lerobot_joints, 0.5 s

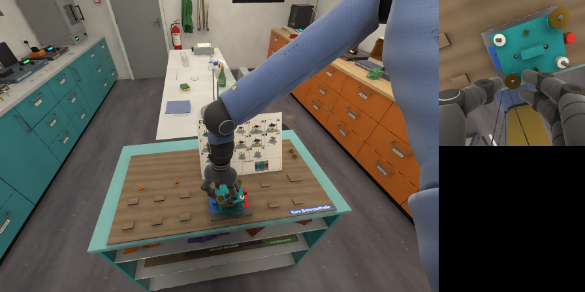R joints 115 18 -126 131 -54 1 -58, 532 -37 144, 1 0 -100, -29 -96 0, 25, tips 0 -24 177, 15 23 178, -15 23 179. Torso joints 778. Base. Head -4 42. Camera 140 -9 760, 74 -5 -67, -6 -100 0
{"j1.pos": 115.1, "j2.pos": 17.9, "j3.pos": -126.3, "j4.pos": 130.6, "j5.pos": -54.0, "j6.pos": 0.9, "j7.pos": -57.7, "grip.pos": 16, "thumb_x.pos": 0.0, "thumb_y.pos": -24.2, "thumb_z.pos": 176.8, "index_x.pos": 15.2, "index_y.pos": 23.1, "index_z.pos": 178.5, "middle_x.pos": -15.2, "middle_y.pos": 22.8, "middle_z.pos": 178.7, "t1.pos": 778.0, "forward.pos": 0.0, "left.pos": 0.0, "turn_left.pos": 0.0, "pan.pos": -3.6, "tilt.pos": 42.0}

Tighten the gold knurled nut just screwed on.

{"j1.pos": 117.0, "j2.pos": 16.3, "j3.pos": -129.1, "j4.pos": 130.9, "j5.pos": -50.6, "j6.pos": 0.8, "j7.pos": -112.5, "grip.pos": 16, "thumb_x.pos": 0.0, "thumb_y.pos": -24.3, "thumb_z.pos": 176.8, "index_x.pos": 15.2, "index_y.pos": 23.0, "index_z.pos": 178.4, "middle_x.pos": -15.2, "middle_y.pos": 22.5, "middle_z.pos": 178.6, "t1.pos": 778.5, "forward.pos": 0.0, "left.pos": 0.0, "turn_left.pos": 0.0, "pan.pos": -3.8, "tilt.pos": 42.0}
